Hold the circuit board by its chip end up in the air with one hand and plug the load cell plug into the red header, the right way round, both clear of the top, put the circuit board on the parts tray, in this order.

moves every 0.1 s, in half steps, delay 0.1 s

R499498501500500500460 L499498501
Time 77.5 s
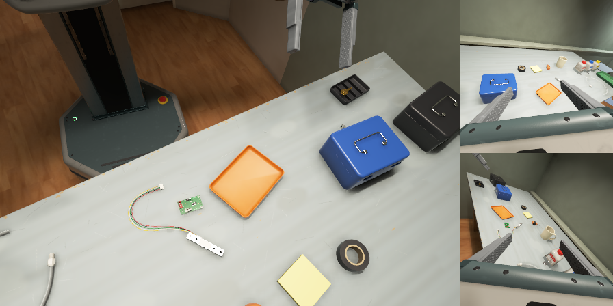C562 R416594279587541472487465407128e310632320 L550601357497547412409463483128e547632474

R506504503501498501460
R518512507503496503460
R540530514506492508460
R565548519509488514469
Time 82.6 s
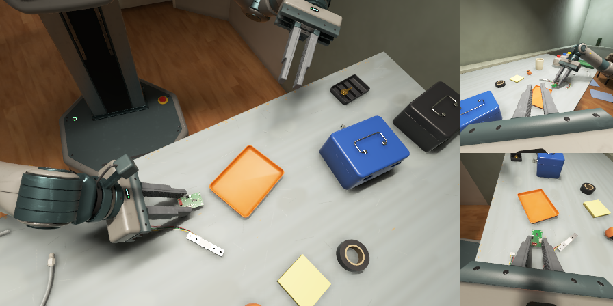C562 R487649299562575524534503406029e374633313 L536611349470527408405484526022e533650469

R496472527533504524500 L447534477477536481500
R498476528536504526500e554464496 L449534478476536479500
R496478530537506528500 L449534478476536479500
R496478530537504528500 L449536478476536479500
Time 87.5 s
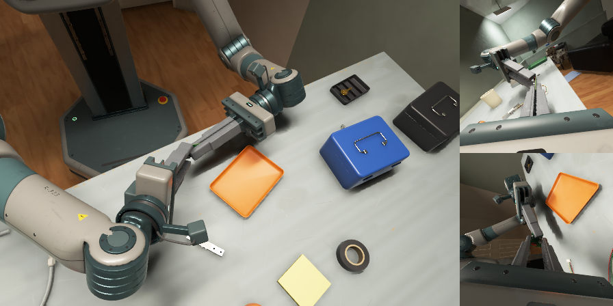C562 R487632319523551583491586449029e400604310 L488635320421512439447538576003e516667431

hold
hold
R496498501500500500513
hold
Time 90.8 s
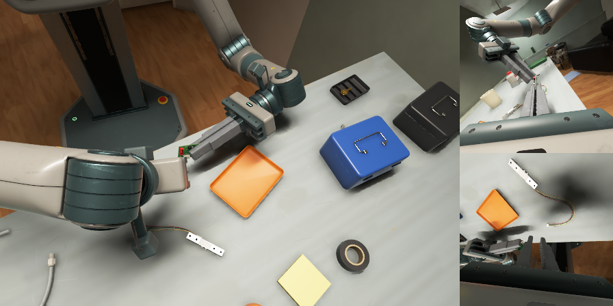C562 R478634309511588546401515493020e390589301 L488635320421512439447538576003e516667431

R489506500485538527500
R487506502486538526500
R487506502486540526500
R489506500485540524500
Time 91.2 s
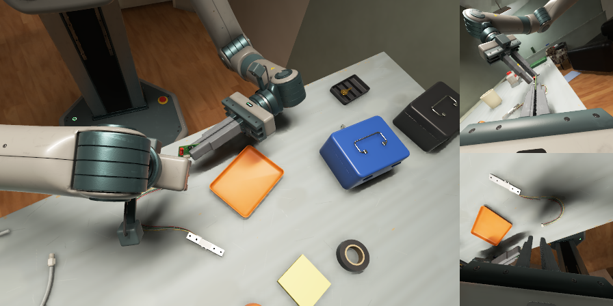C562 R477635309506593537401500515020e390585301 L488635320421512439447538576003e516667431

R489506500483542520500
R489506500482542519500
R489506500480544514500
R490506499482544513500e496496499
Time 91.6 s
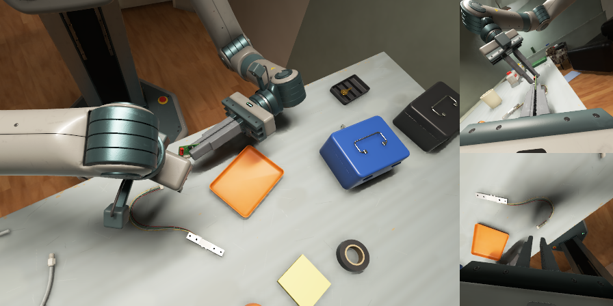C562 R475637309501596527409490539020e390583301 L488635320421512439447538576003e516667431

R490506499480544512500
R490506499480544512500
R490506499479544513500
R489506500479544513500
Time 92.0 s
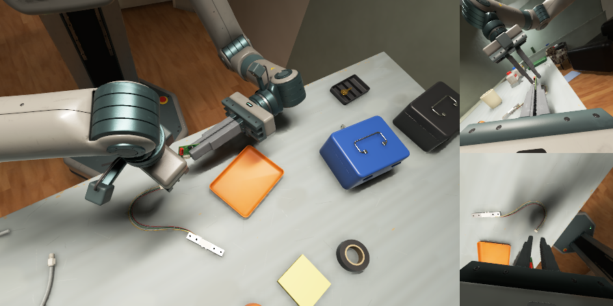C562 R474638309499599516422489562020e390581300 L488635320421512439447538576003e516667431

R489506500480544512500
R487506502480544512500
R489508500480544512500
R489510500480542512500
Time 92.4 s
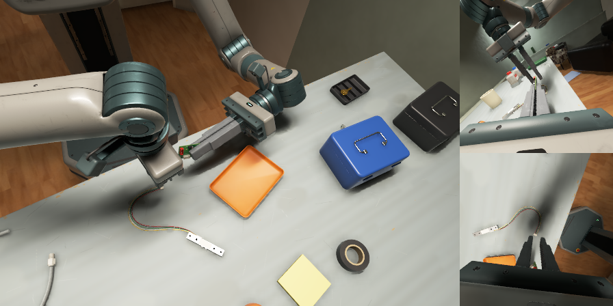C562 R472639308495600505442493581020e391579301 L488635320421512439447538576003e516667431

R489520500483534509500
R489530500487526507500
R489544500
R492552500497508503500
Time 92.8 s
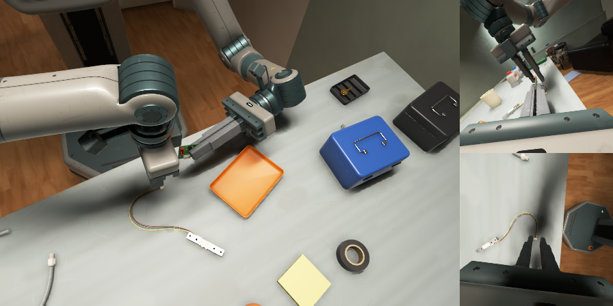C562 R471642308489599497460499592020e393578302 L489635320421512439447538576003e516667431

R493546502
R494536500
R496520501
hold
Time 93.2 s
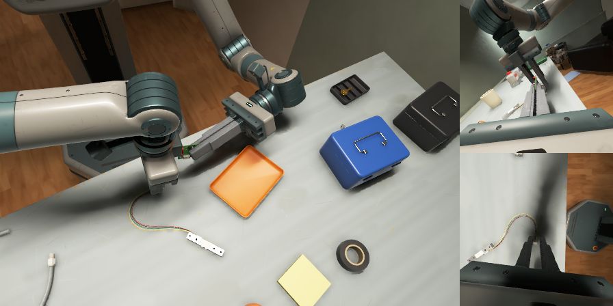C562 R470651308488599496464499593020e394583302 L488635320421512439447538576003e516667431

hold
hold
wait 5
R497502500499500499500
R499506499
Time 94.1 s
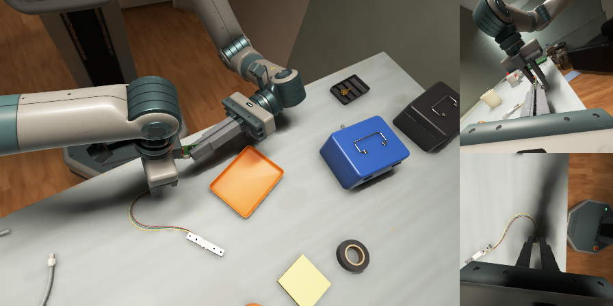C562 R470652308488599496464499593020e393583302 L488635320421512439447538576003e516667431

R499512499
R499514499
R499512501
R499508501
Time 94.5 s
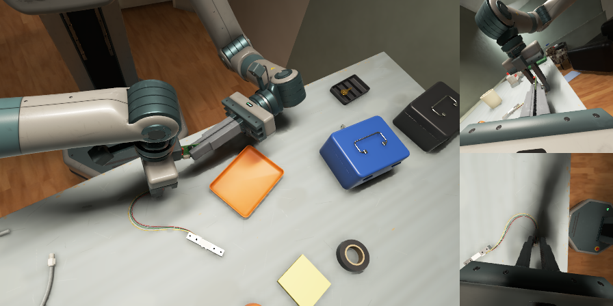C562 R470654308488599495464500593020e393584302 L488635320421512439447538576003e516667431

R499504501
hold
hold
hold
hold
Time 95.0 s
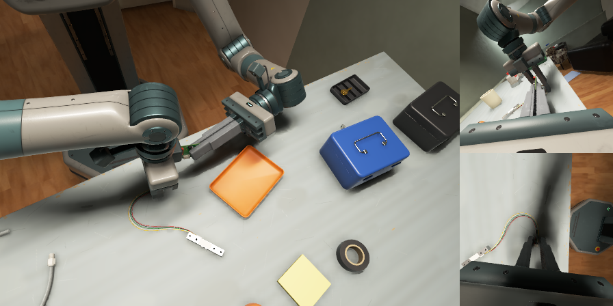C562 R470655308488599495464500593020e393585302 L488635320421512439447538576003e516667431

hold
hold
hold
hold
R496498501500500497500
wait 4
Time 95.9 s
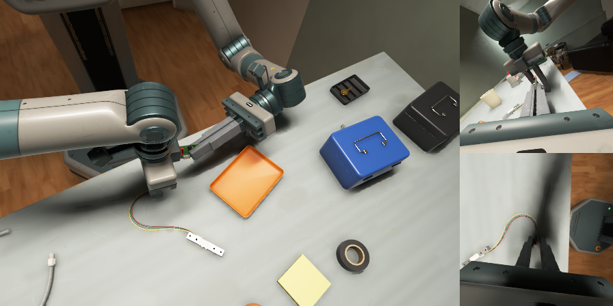C562 R470655308490599495464500593020e392585302 L488635320421512439447538576003e516667431

hold
hold
hold
hold
hold
R499498501500500500480
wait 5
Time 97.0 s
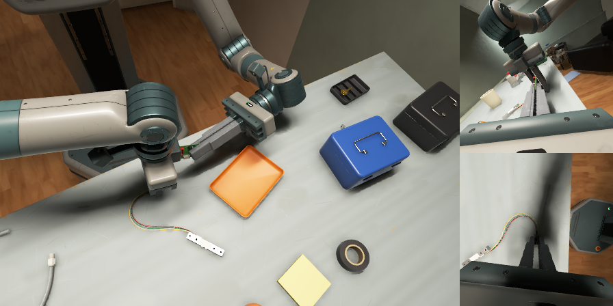C562 R470655308489599496464500593011e392585302 L488635320421512439447538576003e516667431

R497494500
R497486500
R499476501500496497500
R501466501501490493500
R504464501501482487500
